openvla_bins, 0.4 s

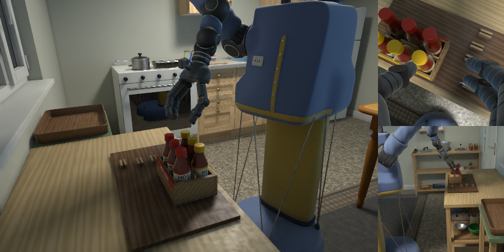R -20 -36 815, -32 95 -5, -68 -19 70, 75, tips 0 -50 177, 15 48 178, -15 48 178. Base. Camera 443, -3 -94 -35

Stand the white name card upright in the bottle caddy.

116 132 170 150 176 113 127 128 128 128 128 128 128 128 128 128 128 128 128
